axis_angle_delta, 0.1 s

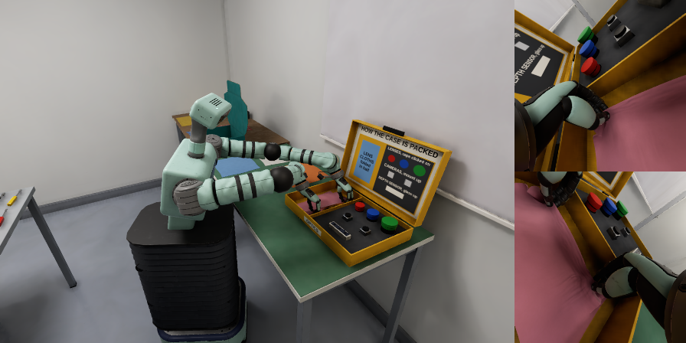R 573 11 822, 0 0 -100, 70 -72 0, 0, tips 13 38 103, 18 50 105, 4 51 105. L 736 81 823, 1 0 -100, -69 72 -1, 0, tips 14 -36 102, 18 -48 104, 3 -48 104. Base. Camera 339 -989 1556, -1 89 -46, 100 -1 -4

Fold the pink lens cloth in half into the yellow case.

right position: -0.1 0.0 0.0; gripper: 0.0; thumb: 0.0 0.5 -0.2; index: 0.0 -0.6 -0.2; middle: 0.0 -0.1 0.0
left position: -0.1 0.2 0.1; thumb: -0.1 -0.2 -0.1; index: 0.0 0.1 -0.1; middle: 0.0 0.1 -0.1
base: 0.0 0.0 0.0
